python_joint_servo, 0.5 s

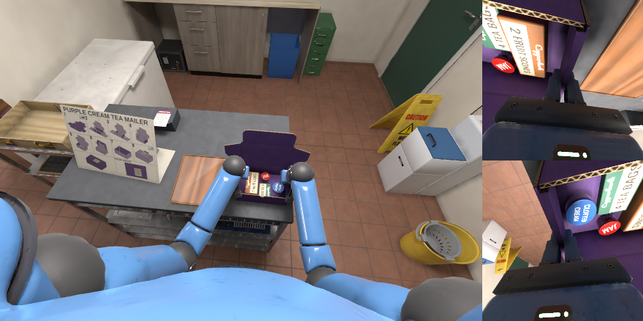R joints -9 3 101 -4 -82 10, 529 -156 57, 38 0 -93, 2 100 0, 13. L joints -22 7 96 -8 -82 21, 531 64 59, 37 -1 -93, 1 100 0, 13. Torso joints 803. Base. Camera 100 7 837, 55 6 -83, 10 -99 0
right.servo_j([-0.164, 0.044, 1.761, -0.065, -1.425, 0.177])
right.gripper.move(0.013)
left.servo_j([-0.388, 0.120, 1.675, -0.137, -1.438, 0.369])
left.gripper.move(0.013)
torso.move(0.803)
base.move(0.000, 0.000, 0.000)

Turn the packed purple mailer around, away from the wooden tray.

right.servo_j([-0.187, 0.066, 1.810, -0.073, -1.498, 0.194])
right.gripper.move(0.000)
left.servo_j([-0.367, 0.128, 1.739, -0.130, -1.509, 0.342])
left.gripper.move(0.000)
